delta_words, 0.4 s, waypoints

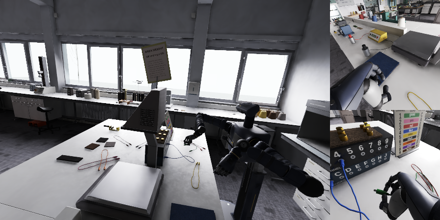R 255 659 1225, -35 86 -37, -45 20 87, 1, tips 17 34 106, 19 56 108, 7 45 63, -10 42 57, -22 42 51. L 344 540 715, -32 88 35, 60 -10 79, 6, tips 17 -32 106, 18 -63 108, 7 -44 74, -10 -40 66, -21 -39 59. Base. Camera 761, 2 25 97, 100 -7 0

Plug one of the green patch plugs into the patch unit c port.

R left 43 down 21 near 90 tipnear 6 cw 25 tipright 3 close 1t501509496i501491495m500500500r500500500l501500500 L right 1 tipaway 0 open 1t499500500i500500500m500500500r500500500l501500500 B500500500
